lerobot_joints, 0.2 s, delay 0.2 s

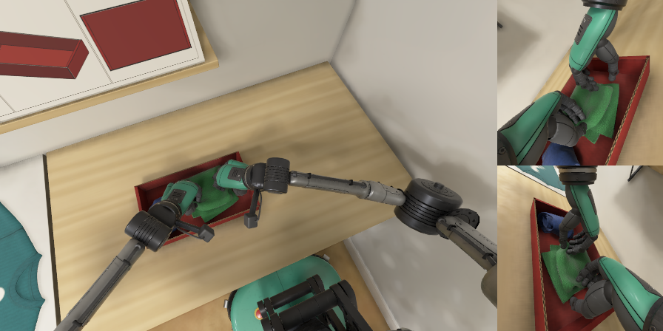R joints 52 19 -63 96 37 -63 17, 494 79 35, 3 3 -100, 68 73 4, 30, tips 15 24 124, 20 69 125, 3 69 125, -12 70 122, -28 71 109. L joints 81 65 -96 112 61 -40 25, 493 186 37, -1 1 -100, -84 55 2, 4, tips 16 -42 122, 21 -61 125, 4 -61 125, -12 -57 121, -27 -59 109. Torso joints 240. Base. Camera 300 103 676, 35 -14 -93, -38 -93 0
{"right_j1.pos": 52.0, "right_j2.pos": 19.0, "right_j3.pos": -62.7, "right_j4.pos": 96.1, "right_j5.pos": 37.0, "right_j6.pos": -63.0, "right_j7.pos": 16.8, "right_grip.pos": 31, "right_thumb_x.pos": 15.0, "right_thumb_y.pos": 24.4, "right_thumb_z.pos": 124.2, "right_index_x.pos": 20.4, "right_index_y.pos": 69.1, "right_index_z.pos": 124.9, "right_middle_x.pos": 3.5, "right_middle_y.pos": 69.3, "right_middle_z.pos": 124.6, "right_ring_x.pos": -12.4, "right_ring_y.pos": 69.6, "right_ring_z.pos": 121.9, "right_little_x.pos": -27.8, "right_little_y.pos": 71.4, "right_little_z.pos": 109.3, "left_j1.pos": 81.1, "left_j2.pos": 64.8, "left_j3.pos": -95.8, "left_j4.pos": 111.8, "left_j5.pos": 60.7, "left_j6.pos": -39.7, "left_j7.pos": 24.6, "left_grip.pos": 4, "left_thumb_x.pos": 16.0, "left_thumb_y.pos": -41.9, "left_thumb_z.pos": 121.7, "left_index_x.pos": 20.9, "left_index_y.pos": -60.8, "left_index_z.pos": 124.5, "left_middle_x.pos": 3.8, "left_middle_y.pos": -60.9, "left_middle_z.pos": 124.8, "left_ring_x.pos": -12.5, "left_ring_y.pos": -57.5, "left_ring_z.pos": 121.2, "left_little_x.pos": -27.2, "left_little_y.pos": -59.4, "left_little_z.pos": 109.3, "t1.pos": 239.6, "forward.pos": 0.0, "left.pos": 0.0, "turn_left.pos": 0.0}

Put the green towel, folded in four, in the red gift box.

{"right_j1.pos": 52.0, "right_j2.pos": 19.0, "right_j3.pos": -62.7, "right_j4.pos": 96.0, "right_j5.pos": 37.0, "right_j6.pos": -63.0, "right_j7.pos": 16.8, "right_grip.pos": 31, "right_thumb_x.pos": 15.2, "right_thumb_y.pos": 23.7, "right_thumb_z.pos": 124.3, "right_index_x.pos": 21.4, "right_index_y.pos": 68.2, "right_index_z.pos": 125.9, "right_middle_x.pos": 4.5, "right_middle_y.pos": 69.7, "right_middle_z.pos": 125.4, "right_ring_x.pos": -12.6, "right_ring_y.pos": 69.8, "right_ring_z.pos": 122.0, "right_little_x.pos": -27.8, "right_little_y.pos": 71.4, "right_little_z.pos": 109.2, "left_j1.pos": 82.1, "left_j2.pos": 66.0, "left_j3.pos": -94.9, "left_j4.pos": 114.0, "left_j5.pos": 61.4, "left_j6.pos": -41.5, "left_j7.pos": 24.9, "left_grip.pos": 0, "left_thumb_x.pos": 17.1, "left_thumb_y.pos": -50.9, "left_thumb_z.pos": 118.7, "left_index_x.pos": 20.1, "left_index_y.pos": -54.3, "left_index_z.pos": 122.5, "left_middle_x.pos": 3.9, "left_middle_y.pos": -57.7, "left_middle_z.pos": 123.7, "left_ring_x.pos": -12.5, "left_ring_y.pos": -57.5, "left_ring_z.pos": 121.2, "left_little_x.pos": -27.2, "left_little_y.pos": -58.3, "left_little_z.pos": 109.3, "t1.pos": 239.6, "forward.pos": 0.0, "left.pos": 0.1, "turn_left.pos": 0.0}
